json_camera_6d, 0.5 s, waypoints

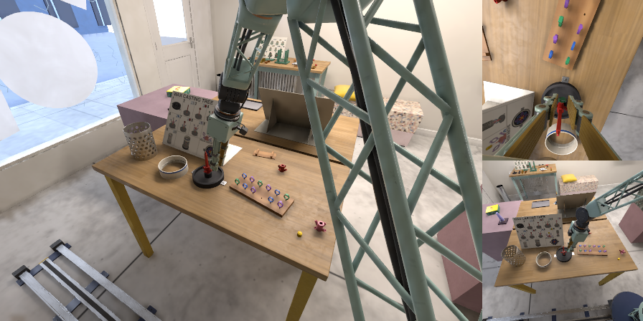R -103 10 905, -22 71 66, -43 54 -72, 27. Base. Camera 651, 0 -81 -59
{"arm": {"position": [-0.103, 0.010, 0.905], "rotation": [0.873, 0.449, -0.189, -0.433, 0.537, -0.724], "gripper": 0.027}, "base": [0.000, 0.000, 0.000]}

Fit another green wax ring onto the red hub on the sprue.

{"arm": {"position": [-0.073, 0.013, 0.876], "rotation": [0.997, -0.041, 0.068, 0.078, 0.675, -0.734], "gripper": 0.027}, "base": [0.000, 0.000, 0.000]}
